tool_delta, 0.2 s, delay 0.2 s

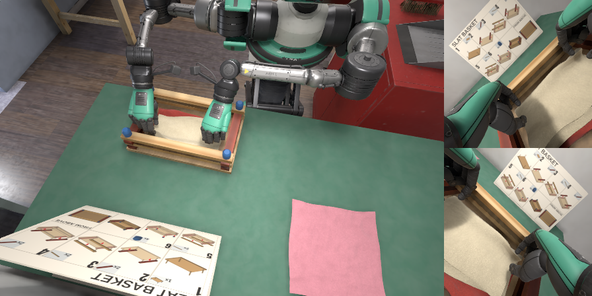R -219 648 434, 1 100 -3, -6 -3 -100, 12, tips 15 27 125, 15 66 126, 6 44 74, -10 40 66, -21 39 60. L -27 638 392, 1 100 -1, 40 1 92, 12, tips 15 -27 124, 15 -66 126, 7 -44 74, -10 -40 66, -21 -39 59. Base. Camera 1511, 1 88 48, 100 -1 0

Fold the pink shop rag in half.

R500500495500500500501t500500500i500500500m500500500r500500500l500500500 L500500496500500500501t500500500i500500500m500500499r500500500l500500500 B500500500
